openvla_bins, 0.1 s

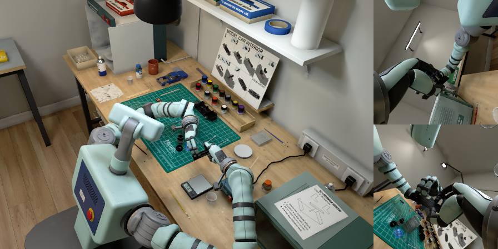R 79 105 1178, -33 2 94, -38 -92 -11, 8, tips 14 24 91, 15 53 92, 5 37 56. L 40 112 1180, 40 91 2, 13 -8 99, 16, tips 13 -25 105, 21 -53 105, 5 -53 105. Base. Camera 1889, 3 -75 -66

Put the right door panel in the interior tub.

128 128 128 128 128 128 16 128 128 128 128 128 128 128 128 128 128 128 128 128 128 128 22 128 126 128 128 130 128 128 130 128 128 128 128
